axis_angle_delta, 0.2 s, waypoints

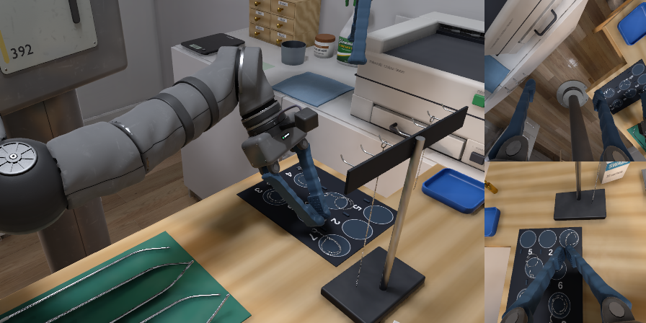R 558 119 31, 58 4 -82, -5 -100 -8, 2. L 444 466 189, 0 0 -100, 44 -90 0, 124. Camera 786 -373 477, -51 67 -54, 80 60 -1

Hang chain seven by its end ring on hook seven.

right position: 0.5 0.4 -0.6; rotation: 0.17 -0.04 0.98 9.5; gripper: 0.6
left position: 0.0 0.0 0.0
